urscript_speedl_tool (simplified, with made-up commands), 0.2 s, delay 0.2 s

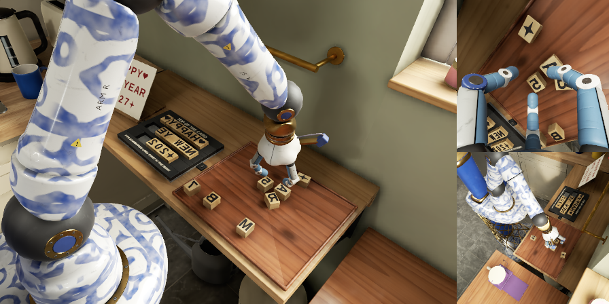R 144 534 559, 15 95 28, -45 32 -83, 48, tips 0 -32 147, 27 16 147, -28 16 147. Base. Camera 605, 3 65 76, 100 -4 0

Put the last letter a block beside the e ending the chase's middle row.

speedl(in_tool([0.012, 0.003, 0.008, 0.01, 0.01, 0.04]), a=5)
rq_move(169)
set_thumb([0.000, 0.000, 0.000])
set_index([0.000, 0.000, 0.000])
set_middle([0.000, 0.000, 0.000])
set_base([0.000, 0.000, 0.00])
